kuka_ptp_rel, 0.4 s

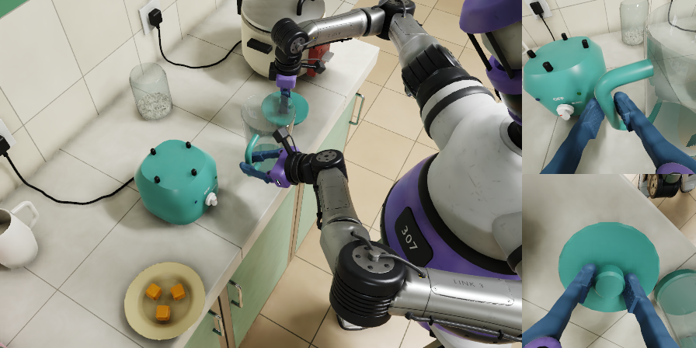R joints -47 67 50 125 -102 99 -141, 283 -496 73, 1 0 -100, 38 93 1, 34. L joints 94 -20 -113 88 -159 57 107, 431 -285 116, 66 -61 -43, -65 -75 7, 15. Torso joints 244. Camera 566 348 948, -15 -58 -80, -97 24 0

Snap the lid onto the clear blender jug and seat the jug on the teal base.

R: PTP_REL {A1 5.09, A2 4.96, A3 12.06, A4 -1.00, A5 11.55, A6 13.43, A7 2.94}
R: GRIP(0.0)
L: PTP_REL {A1 0.12, A2 0.02, A3 0.10, A4 0.06, A5 0.14, A6 0.02, A7 -0.08}
L: GRIP(0.0)
SET_torso({t1 -1.0})
